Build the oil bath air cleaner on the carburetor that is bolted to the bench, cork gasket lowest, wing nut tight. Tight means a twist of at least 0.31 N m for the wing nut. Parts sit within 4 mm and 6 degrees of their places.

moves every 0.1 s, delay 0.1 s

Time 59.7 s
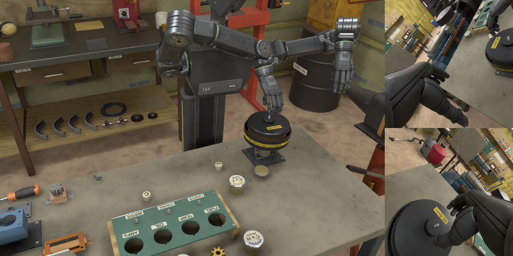C535 R570659505497600498545499411055t513502605i517578606m504560601r490564600l477570593e489590512 L627642518499600500517500598081t513507604i518414605m503414605r489414602l477416588e651634603

Rm500491475r502485464l502476460
Rm501498489l501492470
Rm501500495r500500494l500500488
Rt500499500l500501496
R498500500t500505501i500499500l500501497
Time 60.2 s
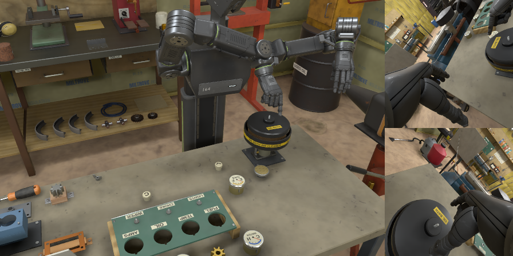C535 R570659505497600498545499411060t513490603i513589604m505537564r492534557l482532553e489590512 L627642518499600500517500598081t513507604i518414605m503414605r489414602l477416588e651634603

R490502496500501500500t500513502i500493502
R479505490500503500500t500517501i500489501
R463510481500505500500t500514501i500485501
R449514474500507499500t500512500i500488500e459503491
R440517469500509499500t500512500i500489500e451505491
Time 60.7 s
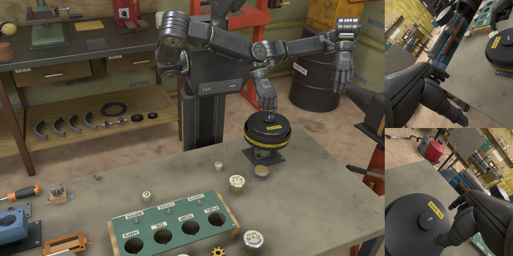C535 R565660502497600498543499410039t513505605i513577605m506537563r492534556l482533550e485590511 L627642518499600500517500598081t513507604i518414605m503414605r489414602l477416588e651634603

R436518467500510500500t500509500i500488500e447508492
R434519467500510500500t500504500i500489500e446512493
R434520466500510500500t500502500i500495500e444516495
R433520467500510500500t500503500i500497500e443518497
R433520467500510500500t500506499i500493499m500500499r500500499e443521500
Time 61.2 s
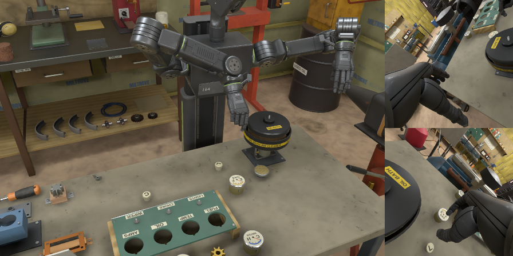C535 R538668487499600498530499405020t513517605i513561606m506537563r492534556l482533550e463594508 L627642518499600500518500598081t513507604i518414605m503414605r489414602l477416588e651634603

R432520469500511500500t500501500i500499500m499500500
R431520472500511500500t500501500e439534504
R430520474500511500500t500499500e437540508
R429520476500510501500e436546513
R428520479500510501500e436550520
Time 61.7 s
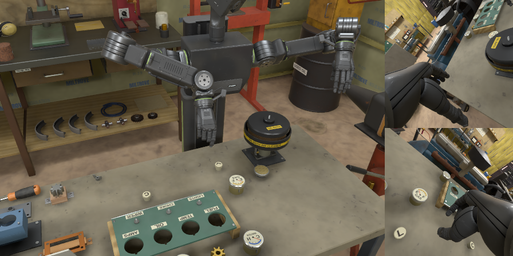C535 R511676475499600499516499401016t513519604i513559605m505537563r492534555l482533550e439605509 L627642518499600500518500598081t513507604i518414605m503414605r489414602l477416588e651634603

R427520482500510500500e439555527
R426521485500511500500e443558533
R426521488500511500500e446562540
R425521491500511501500e453561545
R425520494500511501500e459559549
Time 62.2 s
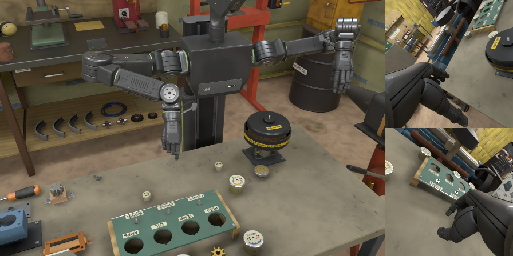C535 R483684469500600500503500400016t513519604i513560606m505537563r492534555l482533550e414627520 L627642518499600500518500598081t513507604i518414605m503414605r489414602l477416588e651634603

R424520497500511501500
R424520500500511501500
R423520502500511501500
R423520503500511501500e484530556
R424519504500510500500
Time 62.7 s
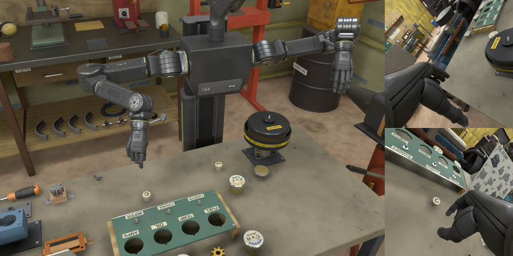C535 R453692468500600500488500401016t513519604i513560606m505537563r492534555l482533550e401648541 L627642518499600500518500598081t513507604i518414605m503414605r489414602l477416588e651634603

R424519505500510500500
R425519505500510500500
R427519505500510501500e499515535
R437516505499509501500
R450513504499507501500
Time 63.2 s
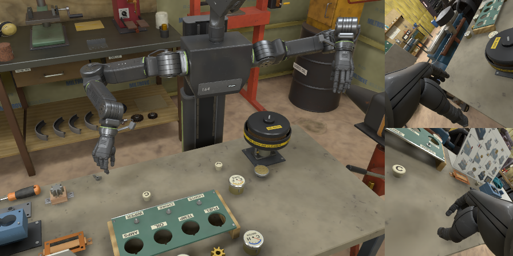C535 R427700469501600500476501403016t513519604i513560606m505537563r492534555l482533550e398656560 L627642518499600500518500598081t513507604i518414605m503414605r489414602l477416588e651634603

R467508503500505501500
R482504502
hold
hold
hold
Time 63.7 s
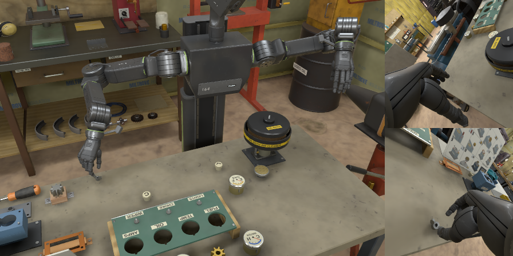C535 R413703470500600500470500405016t513519604i513560606m505537563r492534555l482533550e398658565 L627642518499600500517500598081t513507604i518414605m503414605r489414602l477416588e651634603

hold
hold
hold
R502499501
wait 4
R500507501499500499500
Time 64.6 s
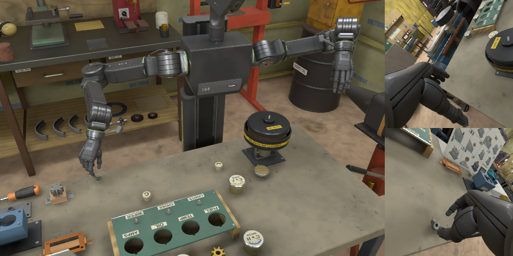C535 R414703470500600500470500405016t513519604i513560606m505537563r492534555l482533550e398658565 L627642518499600500517500598081t513507604i518414605m503414605r489414602l477416588e651634603

R500515501
R500521501e500502501
R500521501e500502500
R500516501e500502500
R500510501t500503500i500497500e500501500
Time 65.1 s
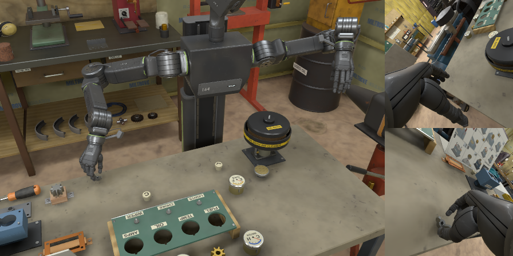C535 R414709470501600500470500405016t513519604i513560606m505537563r492534555l482533550e398658565 L627642518499600500517500598081t513507604i518414605m503414605r489414602l477416588e651634603

R500505501t500505500i500495500e500501500
R500503501i500495500
Rt500504500i500494500
Rt500504500i500494500
R500500501i500494500
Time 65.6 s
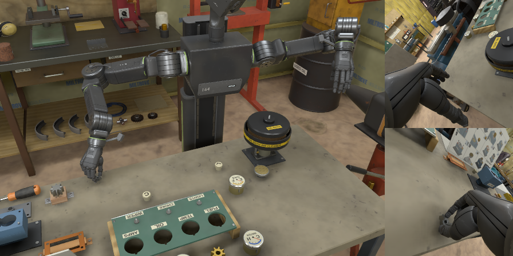C535 R414712470500600500470500405009t513524604i513554606m505537562r492534555l482533550e399658564 L627642518499600500517500598081t513507604i518414605m503414605r489414602l477416588e651634602

Rt499504500i500494500
Rt500503499i500495498
R500499501t501508498i502491497m501500498r500500499l501500499
R500493501t502513496i503487495m501500497r500500497l501500498
R500485501t502512496i502490496
